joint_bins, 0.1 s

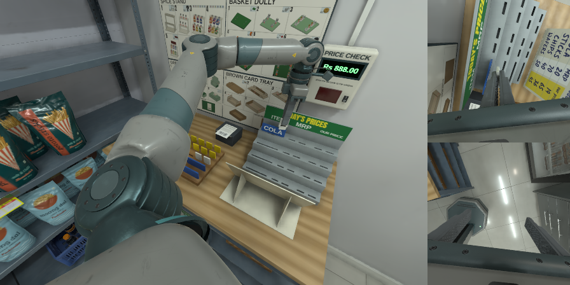R joints -14 130 20 119 -55 74 -144, 457 -391 351, 0 0 -100, 0 -100 0, 128. L joints 109 50 -107 83 -77 90 -11, 664 404 254, -1 0 -100, -67 -74 0, 5. Torso joints 765. Base. Head 57 41. Camera 101 72 639, 41 64 -65, 84 -54 0

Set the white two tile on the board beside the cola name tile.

128 128 128 128 128 128 128 255 126 125 130 124 128 127 113 0 128 128 128 128 128 128
